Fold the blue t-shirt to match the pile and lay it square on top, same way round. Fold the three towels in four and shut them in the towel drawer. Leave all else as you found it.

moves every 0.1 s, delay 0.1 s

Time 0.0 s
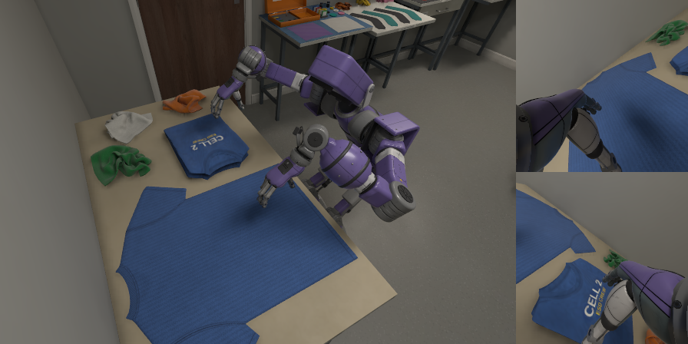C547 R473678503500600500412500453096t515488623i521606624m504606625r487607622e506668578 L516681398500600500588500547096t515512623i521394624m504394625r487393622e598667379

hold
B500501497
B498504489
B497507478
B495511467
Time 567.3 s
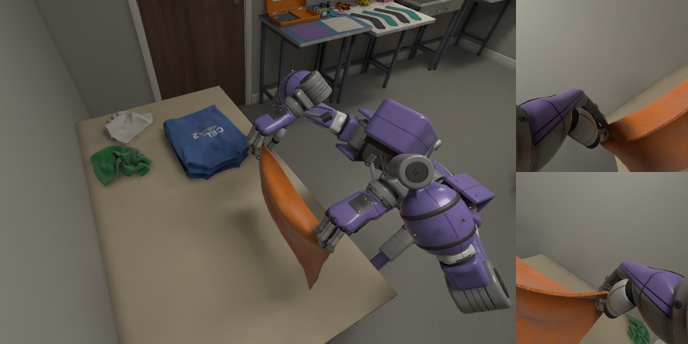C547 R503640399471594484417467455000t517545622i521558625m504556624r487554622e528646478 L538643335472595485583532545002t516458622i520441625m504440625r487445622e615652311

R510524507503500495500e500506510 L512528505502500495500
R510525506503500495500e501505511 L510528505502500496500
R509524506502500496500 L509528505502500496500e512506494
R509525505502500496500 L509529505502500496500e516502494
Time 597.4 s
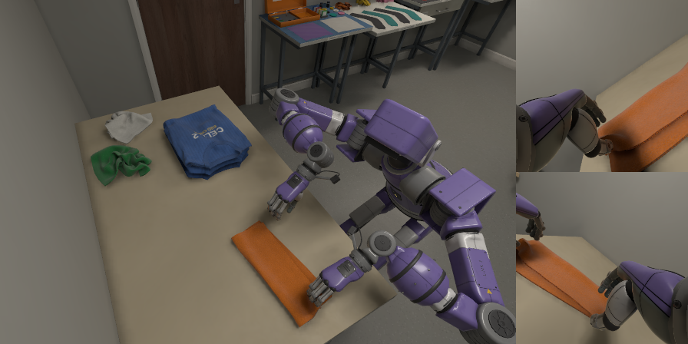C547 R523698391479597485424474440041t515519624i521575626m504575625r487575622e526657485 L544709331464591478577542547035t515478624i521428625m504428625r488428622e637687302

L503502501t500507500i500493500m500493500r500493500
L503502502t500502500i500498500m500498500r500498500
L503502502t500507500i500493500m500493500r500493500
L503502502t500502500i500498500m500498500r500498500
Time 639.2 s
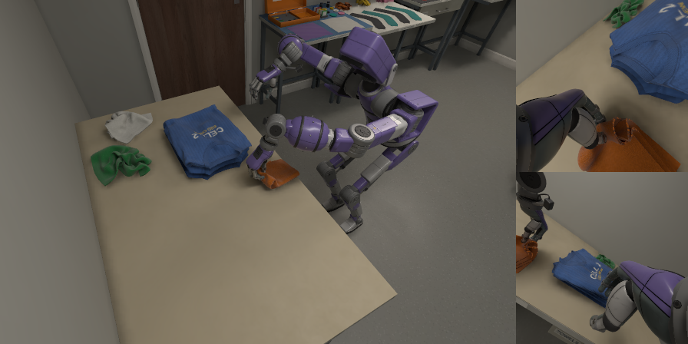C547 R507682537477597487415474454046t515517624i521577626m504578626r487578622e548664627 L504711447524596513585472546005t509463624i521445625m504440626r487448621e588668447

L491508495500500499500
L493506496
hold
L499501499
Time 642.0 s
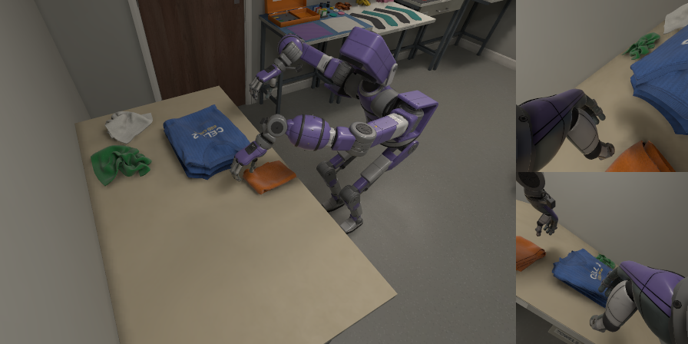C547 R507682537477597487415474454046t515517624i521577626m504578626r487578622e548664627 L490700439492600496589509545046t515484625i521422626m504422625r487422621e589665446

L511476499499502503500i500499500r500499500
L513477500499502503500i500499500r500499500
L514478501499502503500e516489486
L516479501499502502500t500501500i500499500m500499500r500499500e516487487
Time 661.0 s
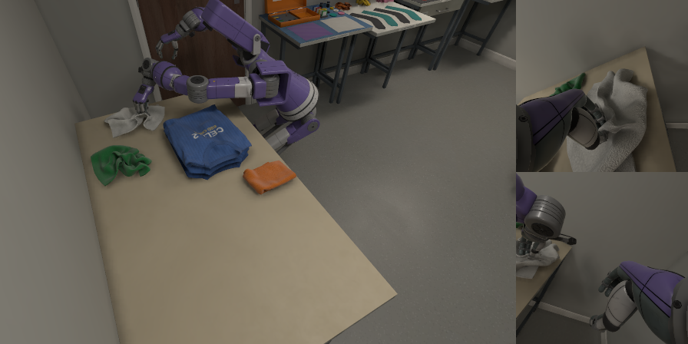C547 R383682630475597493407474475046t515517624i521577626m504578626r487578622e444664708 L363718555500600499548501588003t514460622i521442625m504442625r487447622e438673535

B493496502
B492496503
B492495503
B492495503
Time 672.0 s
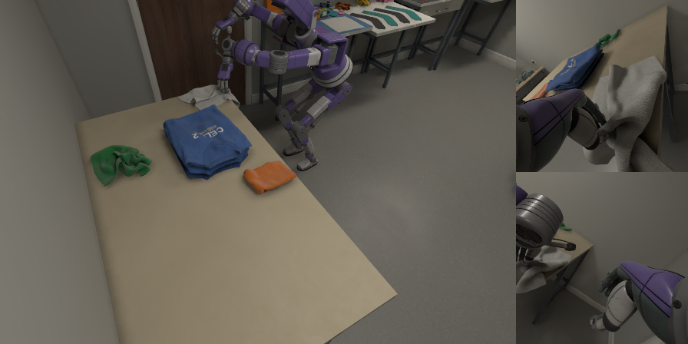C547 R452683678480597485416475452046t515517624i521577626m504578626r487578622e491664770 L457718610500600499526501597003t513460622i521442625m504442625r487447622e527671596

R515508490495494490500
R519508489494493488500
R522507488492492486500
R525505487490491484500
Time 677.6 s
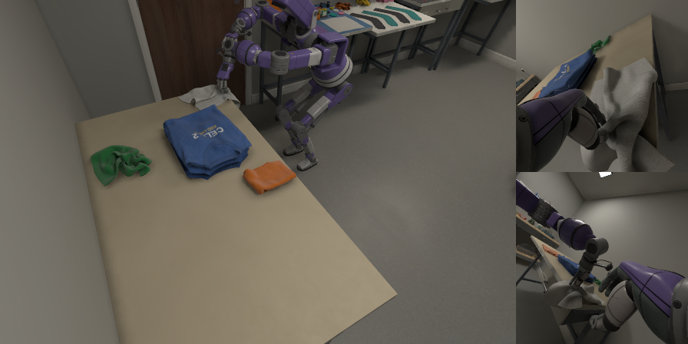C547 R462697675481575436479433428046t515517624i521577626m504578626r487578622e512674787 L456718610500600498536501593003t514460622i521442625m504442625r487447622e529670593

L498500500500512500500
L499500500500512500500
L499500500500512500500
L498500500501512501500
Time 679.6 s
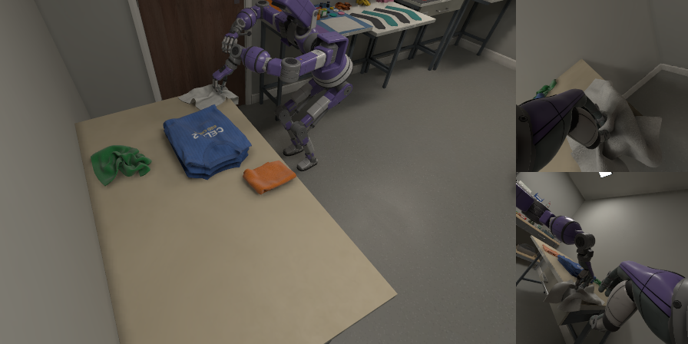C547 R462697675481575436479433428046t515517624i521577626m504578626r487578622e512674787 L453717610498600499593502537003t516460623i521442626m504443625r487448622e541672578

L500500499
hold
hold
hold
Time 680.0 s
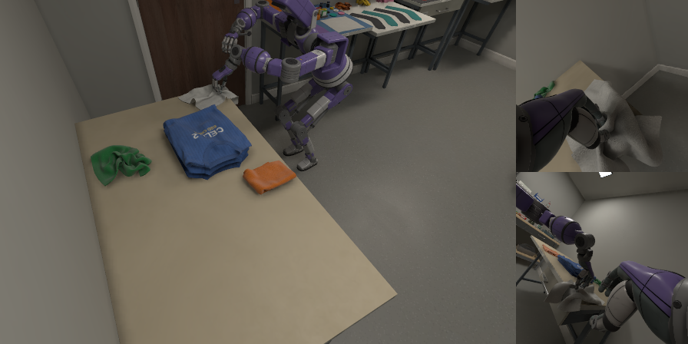C547 R462697675481575436479433428046t515517624i521577626m504578626r487578622e512674787 L452717610498600499594502535003t516460623i521442626m504443625r487448622e541673578

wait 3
R501502499498502499500
R502504496496503497500t500499500r500501500
R503506493495505496500
R504508490493507495500
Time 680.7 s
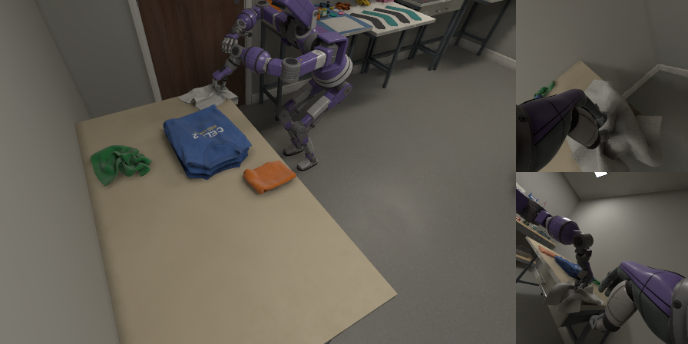C547 R462698675480573435476432431046t515516624i521577626m504578626r487578622e512674788 L452717610498600499594502535003t516460623i521442626m504443625r487448622e541672578

R505510488491509494500 Lm500505498
R506512486489510493500
R507513485489510492500
R507513485489511492500 Lt501487495
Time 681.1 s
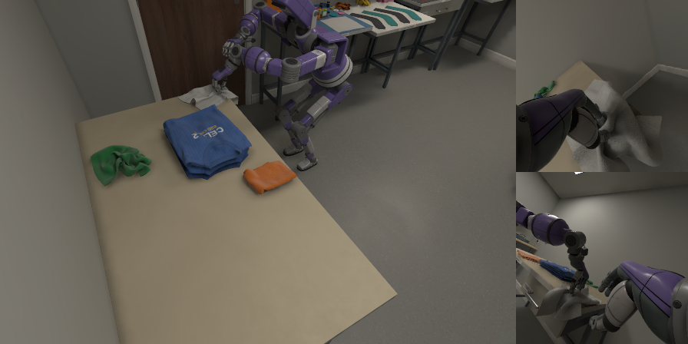C547 R465702669478565428461426445047t515516624i521577626m504578626r487578622e509676786 L452717610498600499594502535002t516460623i521442626m504444625r487448622e541672578

R507513485489511492500
R507514484489511492500i500501500m500501500
R507513484489511492500
R507513485489511492500
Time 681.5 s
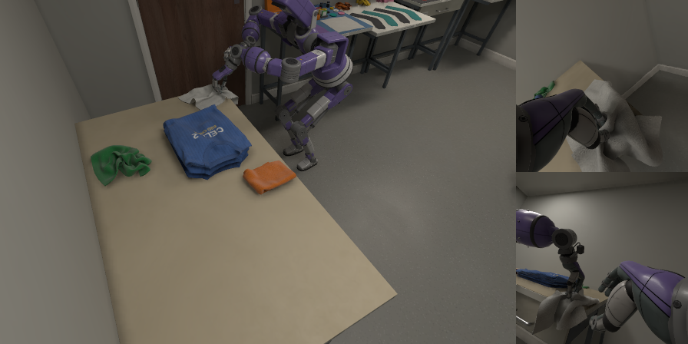C547 R467706663474557422447424462047t515516624i521578626m504578626r487578622e503681782 L452717610498600499594502535002t516460623i521442626m504444625r487448622e541672578

R507513485489511492500
R507514484489511492500t500499500r500501500
R506513484489512492500
R507513484489512492500
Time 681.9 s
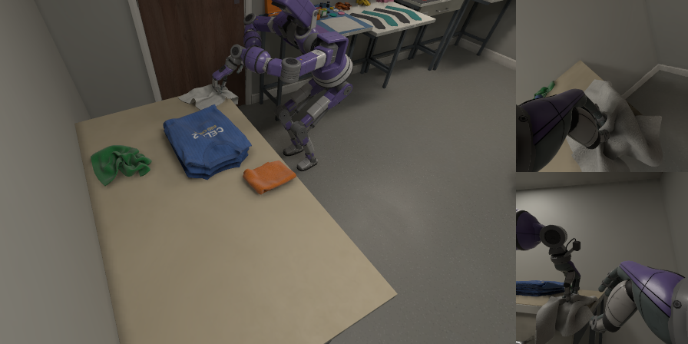C547 R470712656467547418432428486048t515515624i521578626m504579626r487579622e495691773 L452717610498600499594502535002t516460623i521442626m504444625r487448622e541672578

R507513484489511492500
R507513484489511493500i500501500
R507513484489511493500
R507513483489512492500
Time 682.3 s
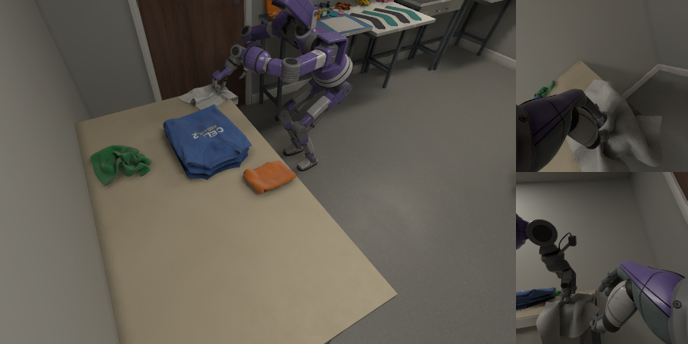C547 R472717650458538417425435508049t515515624i521579626m504579626r487579622e489705760 L452717610498600499594502535002t516460623i521442626m504444625r487448622e541672578

R507513483488511492500
R507513484489511492500m500501500r500501500
R507513484489511492500
R508513483489511492500
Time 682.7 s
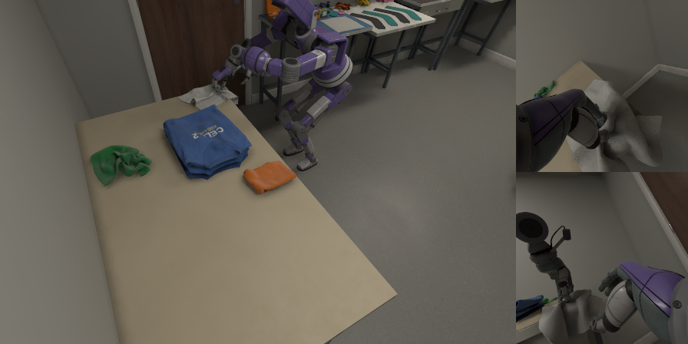C547 R475722643449530419421447530049t515515624i522579626m504579626r487580622e490720745 L452717610498600499594502535002t516460623i521442626m504444625r487448622e541672578

R508513483489511492500
R507512483489511492500t500499500e520530464
R507512483489511492500e527531467
R508512484489511492500e533530469
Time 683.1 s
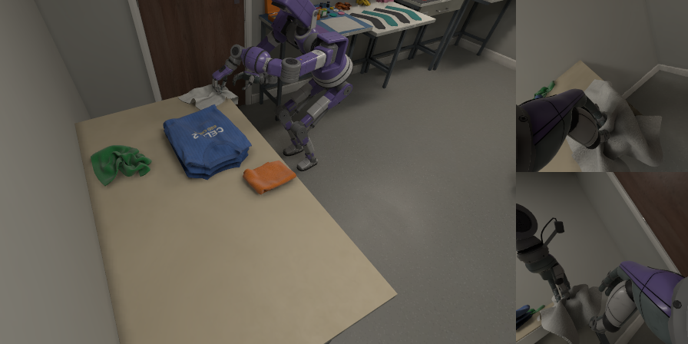C547 R477727636440523423422463550050t514515624i522579626m504579626r487580622e496733729 L452717609498600499594502535002t516460623i521442626m504444625r487448622e541673578

R508512484489511492500e536527469
R507513484489511492500i499501500e537524469
R507513483489512492500e539521468
R507512484489511492500i500501500e538516469
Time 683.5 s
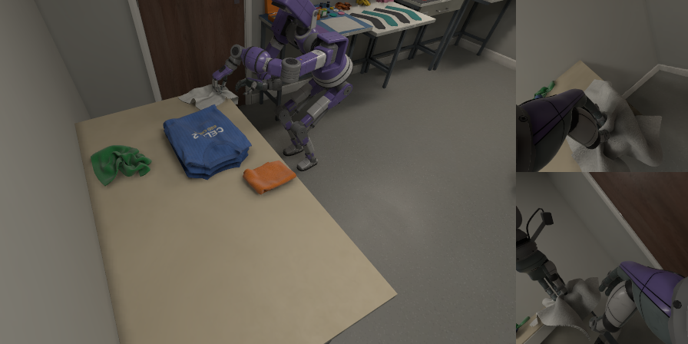C547 R480731630432520429427478565050t514514624i521579626m504579626r487580622e510744717 L452717610498600499594502535002t516460623i521442626m504444625r487448622e541673578

R507511485490510493500e531510472
R505509488492508494500
R504506491494506496500
R503505494496504497500
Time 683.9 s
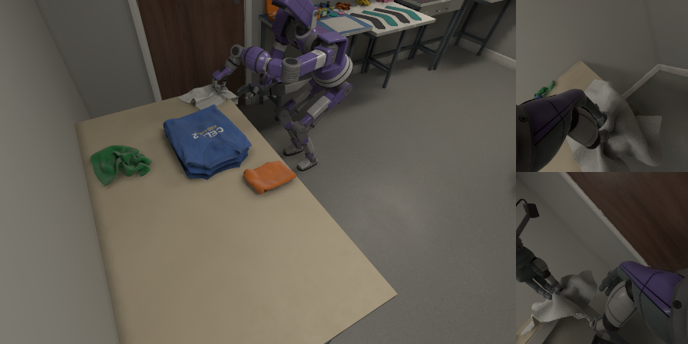C547 R482736624424517438436496577051t514514624i521580626m504580626r487580622e522749705 L452717609498600499594502535002t516460623i521442626m504444625r487448622e541672578

R502502496498502498500
hold
R499500500
hold
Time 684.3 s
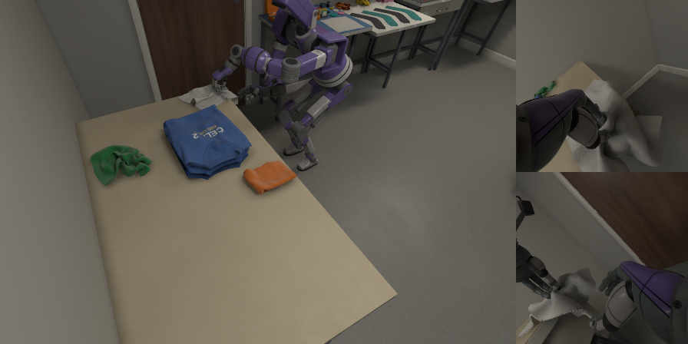C547 R483737623422517439439500579051t514514624i521580626m504580626r487580622e525749702 L452717610498600499594502535002t516460623i521442626m504444625r487448622e541672578

hold
hold
R498500498i500499500
R495501496t501502500i500498500m500498500r500498500
R492502493t501506500i500497500
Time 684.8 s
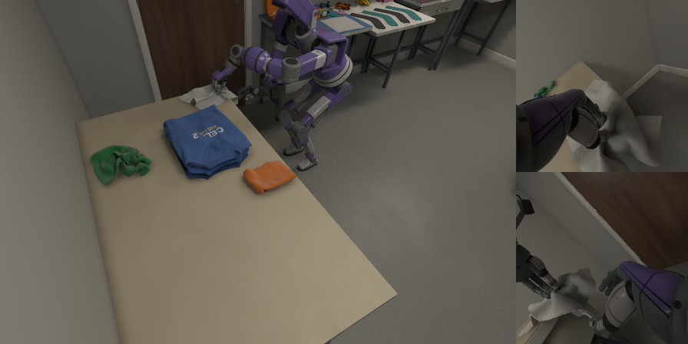C547 R482737623422517439438500579051t514514624i521580626m504580626r487580622e525749702 L452717610498600499594502535002t516460623i521442626m504444625r487448622e541672578

R490502491t500502500m500498500r500498500
R487502489t500503500i500498500m500498500r500497500
R485503487t500509499i500494499m501496499r500496500
R486503488t500501500i500499500m500499500e493495490
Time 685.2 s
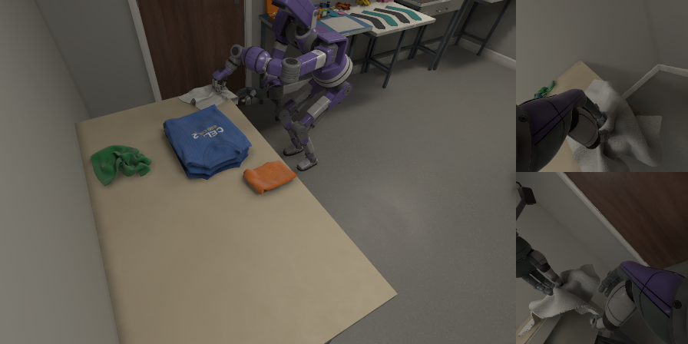C547 R477738619422517439439500579043t515518624i521577626m504577625r487577622e524748699 L452717609498600499594502535002t516460623i521442626m504444625r487448622e541672578

R488502489t500506499i500496499m500497499r500498500e493495492
R491502492t500498500i500499500m500498500
R494501494t500504500i500497500m500499500
R497501497t501511498i500494499m500497499
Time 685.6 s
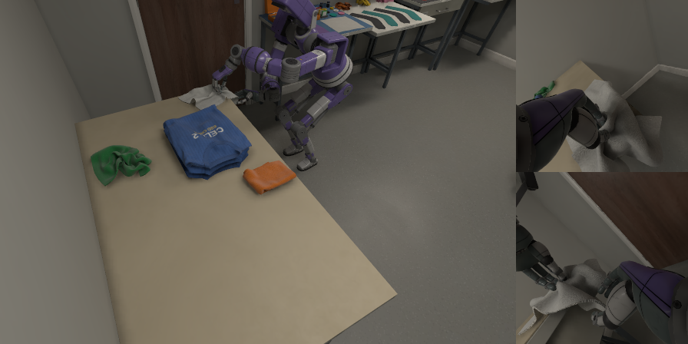C547 R473739615422517440439500579035t515523624i521573625m504573625r487574622e521746695 L452717609498600499594502535002t516460623i521442626m504444625r487448622e541672578

Rt500498500i500501500m500500501
Rt500494501m500500501
hold
Rt500499501i500499501m500498500r500497500
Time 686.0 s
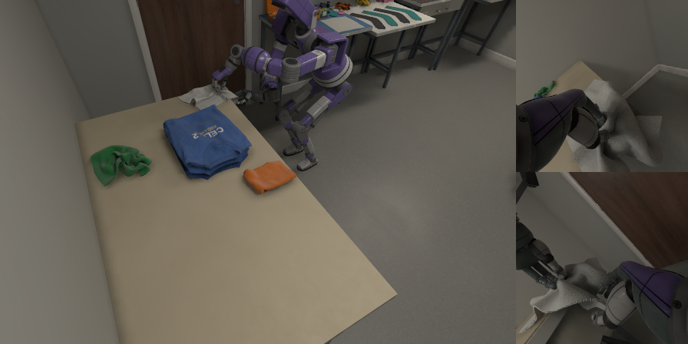C547 R472739614422517439438500579035t515522624i521573625m504573626r487574622e521745695 L452717610498600499594502535002t516460623i521442626m504444625r487448622e541672578

Rt500505499i500498500m500498499
Rt500502500i500499500m500497500
Rt500501500i500499500m500499500r500497500
Rt500506499i500496499m500498499
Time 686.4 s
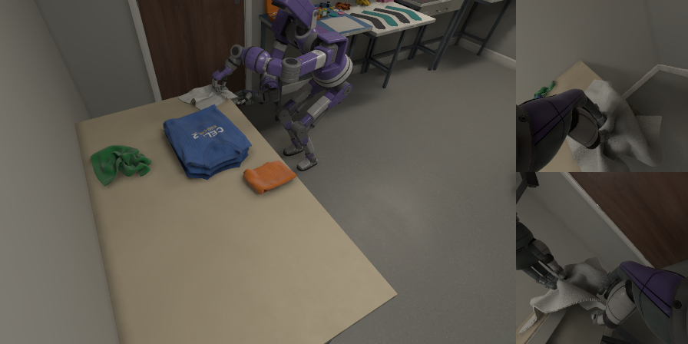C547 R472739614422517439438500579032t515524624i521571625m504570625r487571622e521745695 L452717610498600499594502535002t516460623i521442626m504444625r487448622e541672578

Rt500501500i500498500m500498500
Rt500503500i500498500
Rt501509498i500495499m500497499
Rt500501500i500497500m500497500r500498500
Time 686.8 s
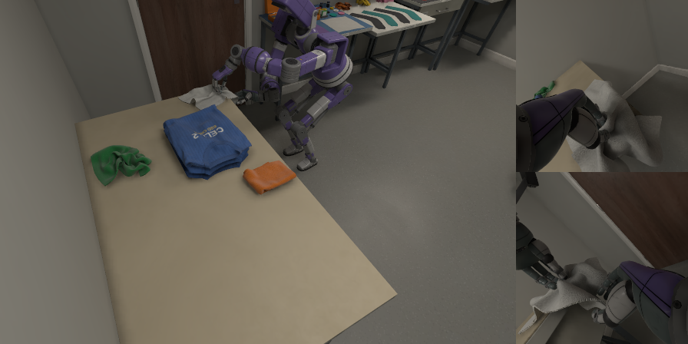C547 R472739614422517439438500579026t515527624i521568625m504568625r487569622e521746695 L452717610498600499594502535002t516460623i521442626m504444625r487448622e541672578

Rt500502500m500498500
Rt499496502i500501501r500498500
Rt500503500i500498500
Rt499500500i500498500m500498500r500497500
Rt500503499m500499500
Rt500507498i500496499m500498499r500496500
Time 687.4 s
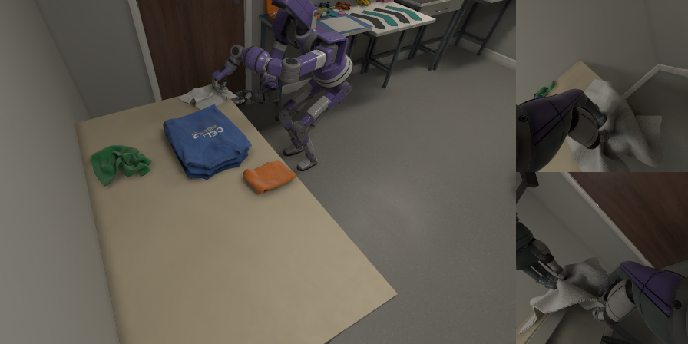C547 R472739614422517439438500579019t515531624i521565625m504565625r487566622e521745695 L452717610498600499594502535002t516460623i521442626m504444625r487448622e541672578

Rt500501500i500497500m500497500
Rt500503500i500498500m500499500
Rt501509497i500494498m500497499
Rt500498500i500501500m500501500
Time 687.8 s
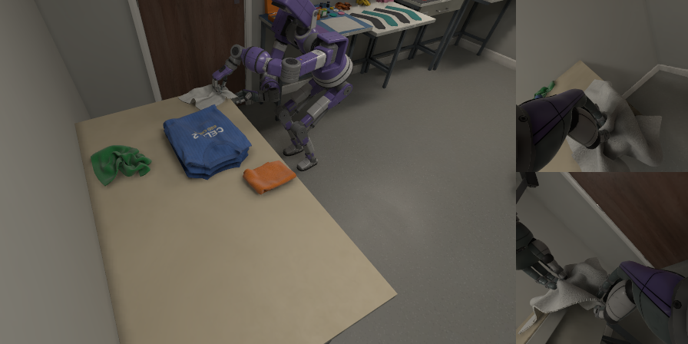C547 R472739614422517439438500579013t515534623i521562625m504563625r487562622e521745695 L452717609498600499594502535002t516460623i521442626m504444625r487448622e541672578

Rt500503499i500497499m500498500r500495500
Rt501508497i499494498m500497499
Rt502515494i499491497m500495498
Rt501512496m500496499
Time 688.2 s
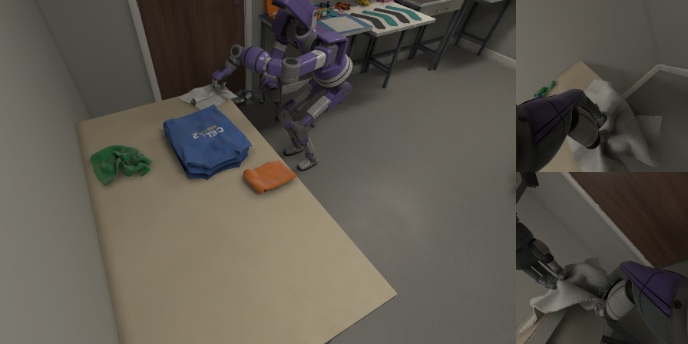C547 R472739614422517439438500579004t516540621i521557623m504561624r487558622e521745695 L452717610498600499594502535002t516460623i521442626m504444625r487448622e541672578

hold
Ri500493498r500499500
Rt501510496i500491497m500497499
Rt501511496r500498500
hold
Rm501497499
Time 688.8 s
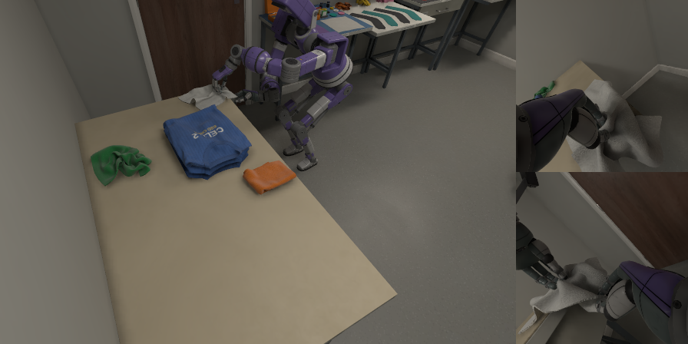C547 R472739614422517439438500579000t516543621i521557624m504558624r487556622e521745695 L452717610498600499594502535002t516460623i521442626m504444625r487448622e541672578

Ri500490497r500499500
Rt501511495m500496499
hold
Rt501512495i499490497r500499500
hold
Rt501513495i499489496m501496499
Rr500499500
hold
Rt501514494i499489496m500496498
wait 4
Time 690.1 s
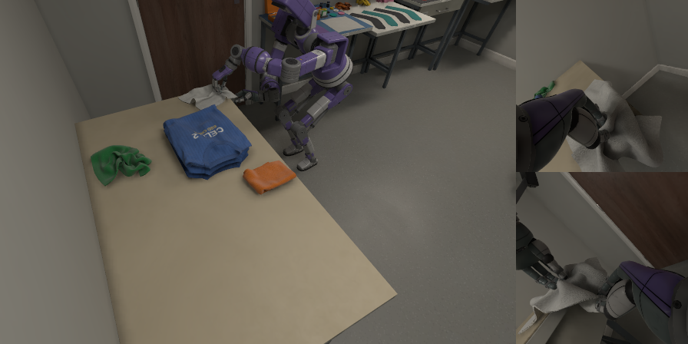C547 R472739614422517439438500579000t516543622i521557625m504556624r487553622e521745695 L452717610498600499594502535002t516460623i521442626m504444625r487448622e541672578

Lt500491497i499508497m501503498r500498500
Rr500499500 Lt499500500i500502499m500499500r500494500
Lt499508501i500497500m500494500r500492499
L500499500t499509501i500496500r500491500
Lt499508501i500496500m500496500r500494500
Lt500503501i500498500
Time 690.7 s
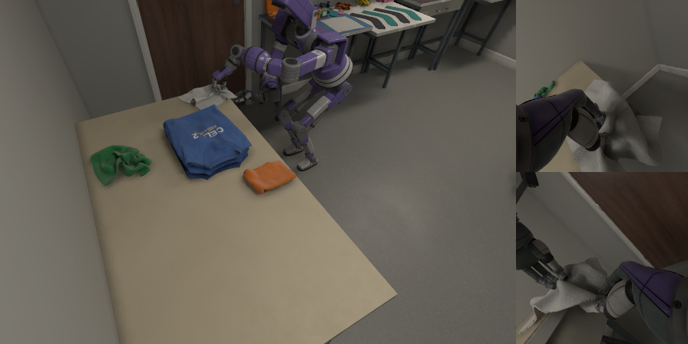C547 R472739614422517439438500579000t516543622i521557625m504556624r487552622e521745695 L452717610498600499594502535010t516465624i521440625m504440625r487442621e541672578

hold
Lt500502500i500498500m500497500r500497500
Li500497500r500497500
L500499500t500501500i500498500m500498500r500498500
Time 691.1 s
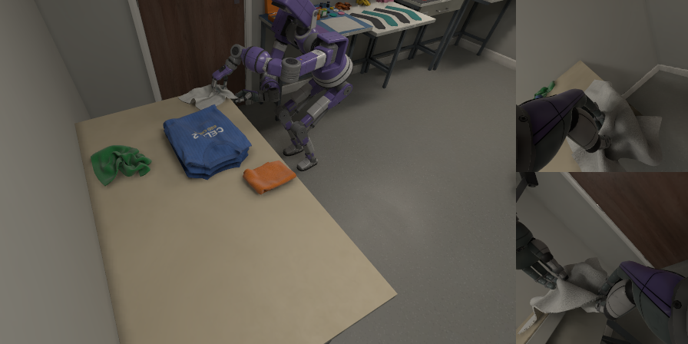C547 R472739614422517439438500579000t516543622i521557625m504556624r487552622e521745695 L452717610498600499594502535019t515471625i521436625m504436625r487436622e541672578

Lt500504500i500496500m500496500r500496500
L500498500t500502500i500498500m500498500r500498500
L501496500500501501500t500507500i500494500m500494500r500494500
L502492499499502503500t500502500i500498500m500498500r500498500
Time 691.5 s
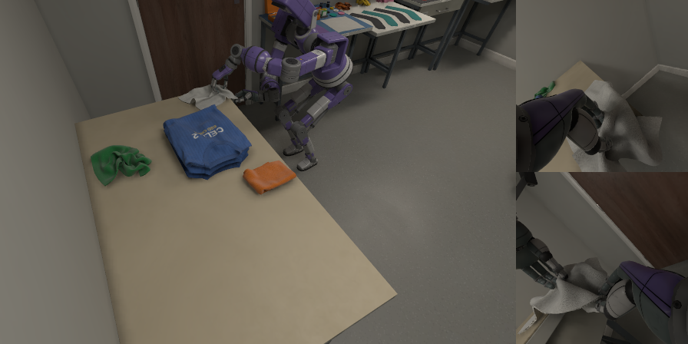C547 R472739614422517439438500579000t516543622i521557625m504556624r487552622e521745695 L452717610498600499594502535026t515474625i521433625m504432625r487432622e541672578

L505485496499504504500t500506500i500494500m500494500r500494500e511492491
L507478494498505505500t500502500i500498500m500499500r500498500e514489489
L509471492498504505500t500507500i500494500m500494500r500493500e515487489
L510468492499504505500t500502500i500499500m500499500r500499500e516487489
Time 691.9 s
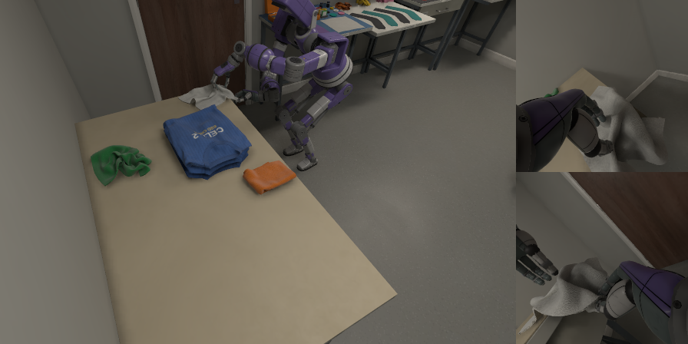C547 R472739614422517439438500579000t516543622i521557625m504556624r487552622e521745695 L454711608493600498595507530036t515479625i521427625m504427625r487427622e545669575

L509471492499504504500t500506500i500494500m500494500r500494500
L507478493499503503500t500505500i500495500m500495500r500495500
L503489497
L501495499
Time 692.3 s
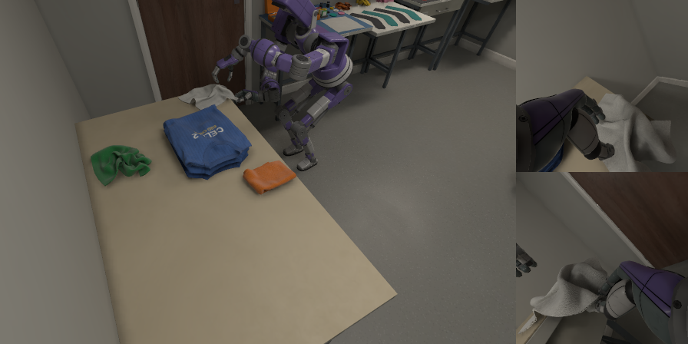C547 R472739614422517439438500579000t516543622i521557625m504556624r487552622e521745695 L457699605486599496596514525049t515485625i521421625m504421625r487420622e550665571

hold
hold
R500500502501498501500 L501500499
R499500504502496503500 L502499498500501501500
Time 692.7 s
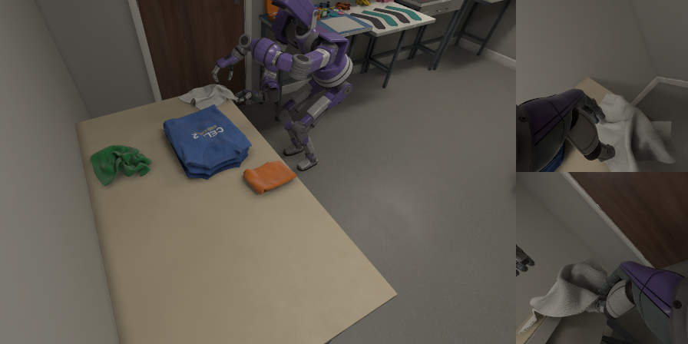C547 R472739614422517439438500579000t516543622i521557625m504556624r487552622e521745695 L458698605487599497596514525051t515486625i521420625m504420625r487419622e551665571

R498500507504494504500 L504498496500502502500
R498499509505493506500 L506498495500502502500
R498499511507491507500 L507497495500502502500
R497499513509489509500 L508496494500502502500
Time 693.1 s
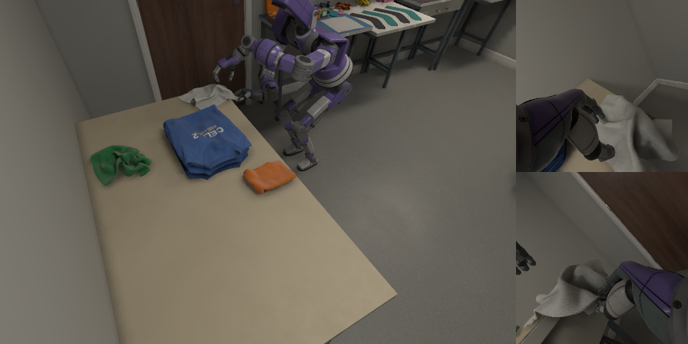C547 R472739617427516434432491573000t516543622i521557625m504556624r487552622e518746701 L459697603484599497596516522051t515486625i521420625m504420625r487419622e553665569

R496498513510488509500e479495534 L509496493500503503500
R496497513509488509500e478493534 L509496493500503503500
R496496513509488509500e479491534 L509496493500503503500
R497495512509488509500e481489533 L509496493500503503500
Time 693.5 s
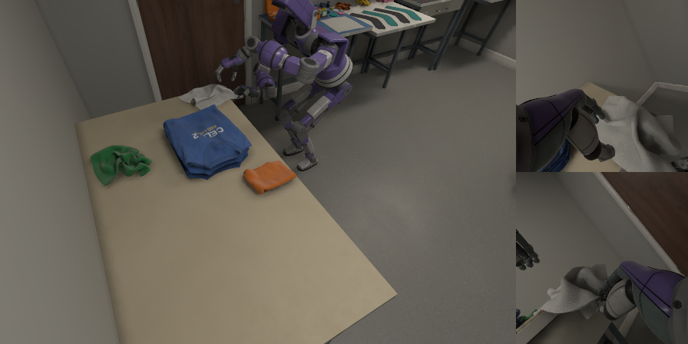C547 R471738622437517424423473558000t516543622i521557625m504556624r487552622e511745714 L463696600480598497596520519051t515486625i521420625m504420625r487419622e558666566

R497495512509488509500m500496499 L509497493500503503500
R497495512509488510500 L509498493500503503500
R496494511509488510500 L508497493500503503500
R496493511510488509500i499488496 L509497493499503503500
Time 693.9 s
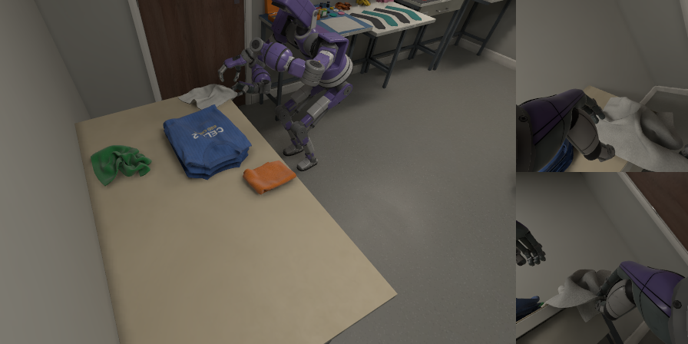C547 R470736626448520417420456540000t517543622i521557625m504555624r487552622e504740727 L466694597475597498596525515051t515486625i521420625m504420625r487419622e564667563

R497492511510488509500 L509497494500503503500
R497492511509488509500t501515494 L509498494500503503500
R496492510509488509500 L509498493500503503500
R496491509509487509500m500496499r500499500 L509498493500503503500
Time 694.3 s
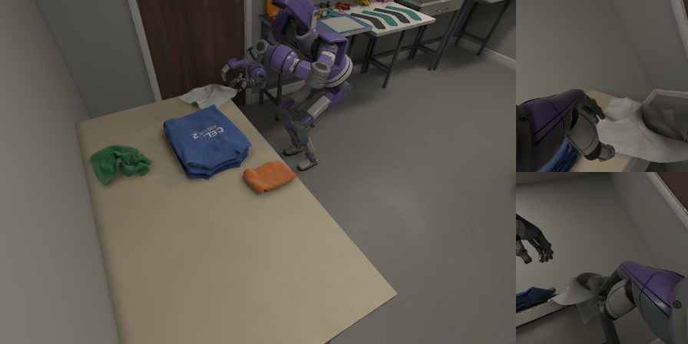C547 R469733631459526412421441519000t517542622i520556625m504555624r487552622e497731739 L470693595471596499595529510051t515486625i521420625m504420625r487419622e570669561

R497490509509488509500i500488495 L509498494500503503500
R497490510510488509500t501516493 L509498494500503503500
R497489509510488509500i499487495 L509499494500503503500
R496489508509488509500e490470520 L509499493500503503500
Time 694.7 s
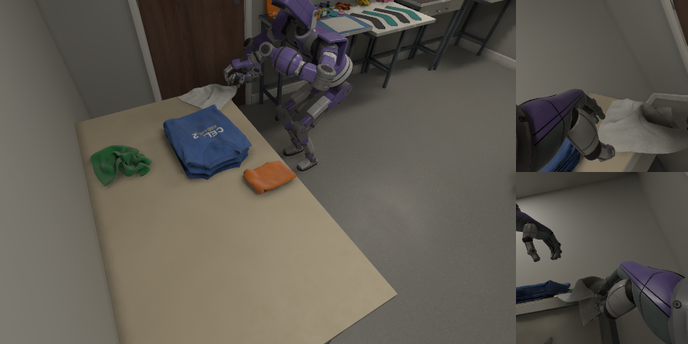C547 R468729634471534411428431497000t517542622i521556625m503554624r487551622e493721750 L473692592467594500594533506051t515486625i521420625m504420625r487419622e577670559

R496488507509487509500 L509499494500503503500
R497488507509487509500 L509499494500503503500
R497487507509488509500m501497498 L509499494500503503500
R497486507509488509500 L509499494500503503500
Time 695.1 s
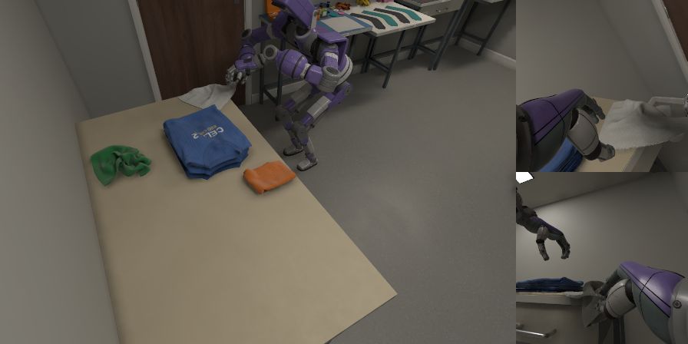C547 R467725637481542411440424476000t517542622i520556625m503553624r487551622e490710757 L477692590462593501593538502051t515486625i521420625m504420625r487419622e583672557

R497486507510488509500 L509499494499503503500e514499499
R497486506510488509500 L509499494500503503500
R497486506509488509500 L509499494500503503500
R498486505509488509500 L509500494500503503500
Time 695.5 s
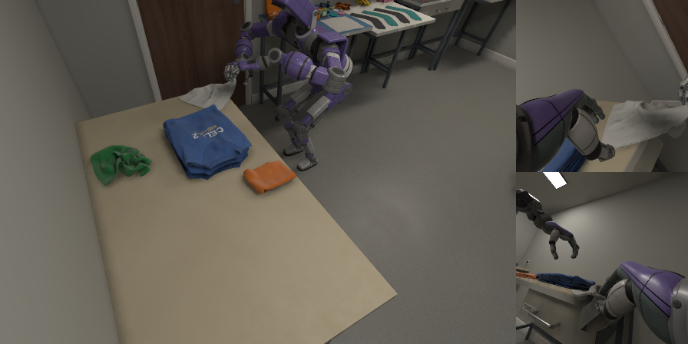C547 R466719640490552415456422457000t517542622i520556625m504554624r487551622e489700763 L480691587458591503591542498051t515486625i521420625m504420625r487419622e589672556

R498486505509489508500 L508500495500502502500
R499486503508489508500e504506503 L508500495500502502500
R498487503508489508500e509524500 L507500495500503503500
R497487504509489508500e508528496 L508500495500503503500
